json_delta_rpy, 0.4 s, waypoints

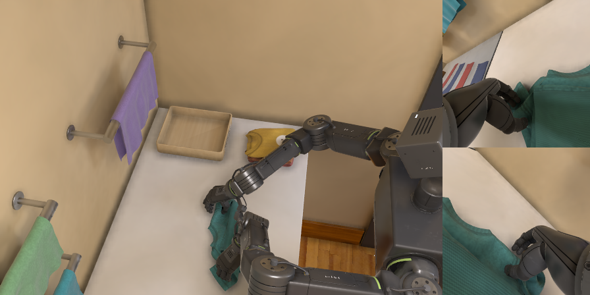R 580 -158 813, 1 0 -100, 100 0 1, 28, tips 12 19 105, 18 60 105, 3 60 105, -10 60 103, -24 62 92. L 498 40 824, -14 -13 -98, -73 -66 19, 30, tips 12 -18 104, 18 -60 106, 3 -61 105, -11 -61 102, -24 -62 92. Base. Camera 395 707 2121, 13 -65 -75, -98 -19 0

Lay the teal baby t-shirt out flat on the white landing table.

{"right": {"position": {"x": 0.6, "y": -0.3, "z": -2.7}, "rotation": {"roll": 0.0, "pitch": -0.1, "yaw": 0.0}, "grip": 0.17, "thumb": {"thumb_x": -0.1, "thumb_y": 7.8, "thumb_z": 0.1}, "index": {"index_x": 0.0, "index_y": -6.9, "index_z": 0.0}, "middle": {"middle_x": 0.0, "middle_y": -8.8, "middle_z": 0.0}, "ring": {"ring_x": 0.0, "ring_y": -10.5, "ring_z": 0.0}, "little": {"little_x": 0.0, "little_y": -9.7, "little_z": 0.0}}, "left": {"position": {"x": 0.7, "y": -0.5, "z": -0.4}, "grip": 0.18, "thumb": {"thumb_x": 0.1, "thumb_y": -6.5, "thumb_z": 0.0}, "index": {"index_x": 0.0, "index_y": 10.4, "index_z": 0.0}, "middle": {"middle_x": 0.0, "middle_y": 8.7, "middle_z": 0.0}, "ring": {"ring_x": 0.0, "ring_y": 8.7, "ring_z": 0.0}, "little": {"little_x": 0.0, "little_y": 9.5, "little_z": 0.0}}}
